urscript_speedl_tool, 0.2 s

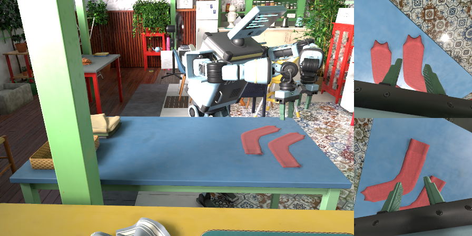R 487 465 1126, 5 99 -13, -84 -3 -54, 45. L 647 486 1323, -3 100 -1, 40 0 -92, 45. Base. Camera 663, -1 38 92, 100 2 0

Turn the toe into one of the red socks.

speedl(in_tool([0.074, 0.009, 0.122, -0.06, 0.05, 0.58]), a=5) # right
rq_move(151) # right
speedl(in_tool([-0.021, 0.040, 0.096, -0.01, 0.04, -0.19]), a=5) # left
rq_move(150) # left
set_base([0.000, 0.000, 0.00])
